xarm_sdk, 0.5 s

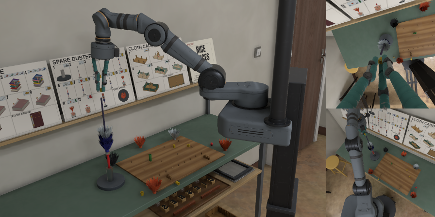R 688 145 496, 11 7 -99, 9 -99 -6, 15. Base. Camera -136 1270 888, 40 -85 -35, -91 -41 -4
arm.set_servo_cartesian([688.1, 145.2, 495.9, -176.6, -6.9, 4.7])
arm.set_gripper_position(99)
base.move(0.0, 0.0, 0.0)

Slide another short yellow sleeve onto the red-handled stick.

arm.set_servo_cartesian([691.9, 145.4, 486.4, -176.6, -6.9, 4.7])
arm.set_gripper_position(83)
base.move(0.1, -0.1, 0.0)
